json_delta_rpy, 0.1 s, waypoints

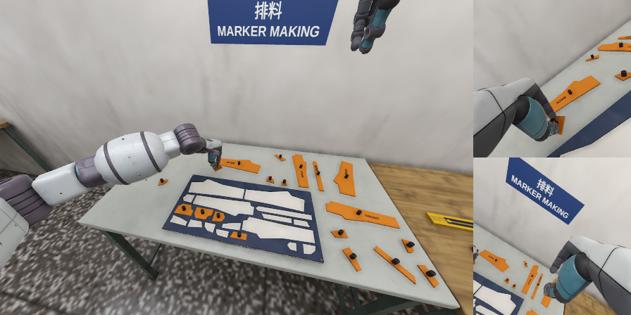R 679 -158 579, 0 0 -100, 100 0 0, 13, tips 21 34 153, 23 82 155, 8 54 93. L 774 230 93, 8 -2 -100, -99 13 -8, 1, tips 21 -42 154, 24 -71 155, 9 -55 81. Base. Camera 220 17 603, 76 15 -63, 20 -98 0

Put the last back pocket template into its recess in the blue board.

{"right": {"position": {"x": -0.5, "y": 0.2, "z": -0.9}, "rotation": {"roll": -0.1, "pitch": 0.1, "yaw": 0.0}, "thumb": {"thumb_x": -0.2, "thumb_y": 0.1, "thumb_z": 0.0}, "index": {"index_x": -0.2, "index_y": -0.8, "index_z": -0.5}, "middle": {"middle_x": -0.1, "middle_y": 0.6, "middle_z": 0.6}}, "left": {"position": {"x": -34.3, "y": 18.7, "z": -0.6}, "rotation": {"roll": 0.1, "pitch": 0.5, "yaw": 7.7}, "grip": 0.00, "thumb": {"thumb_x": 1.0, "thumb_y": -8.2, "thumb_z": -2.0}, "index": {"index_x": 1.6, "index_y": 7.8, "index_z": -2.1}, "middle": {"middle_x": 0.0, "middle_y": 0.0, "middle_z": -0.2}}, "base": {"forward": -0.8, "left": -0.6, "turn_left": 0.0}}
